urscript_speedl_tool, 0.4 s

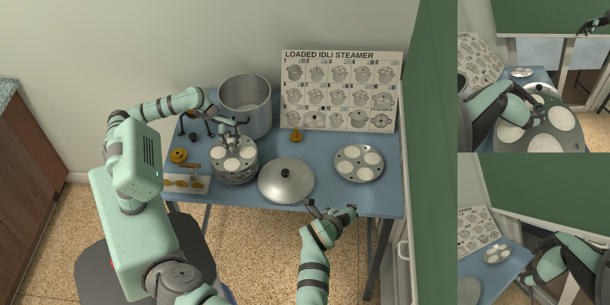R 168 1147 684, -9 70 71, 99 0 13, 29, tips 13 11 105, 13 68 106, 5 37 62. L -139 1268 1033, 6 71 -70, -100 -1 -10, 8, tips 13 -24 104, 13 -53 105, 5 -37 56. Base. Camera 1412, -9 78 62, 99 12 0

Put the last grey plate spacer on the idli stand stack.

speedl(in_tool([0.000, 0.000, 0.000, 0.00, 0.00, 0.00]), a=5) # right
rq_move(163) # right
set_thumb([0.000, 0.000, 0.000]) # right
set_index([0.000, 0.000, 0.000]) # right
set_middle([0.000, 0.000, 0.000]) # right
speedl(in_tool([-0.030, 0.000, 0.031, 0.00, 0.00, 0.00]), a=5) # left
rq_move(237) # left
set_thumb([0.000, 0.009, 0.002]) # left
set_index([-0.001, -0.009, 0.003]) # left
set_middle([0.000, 0.000, 0.000]) # left
set_base([0.000, 0.000, 0.000])
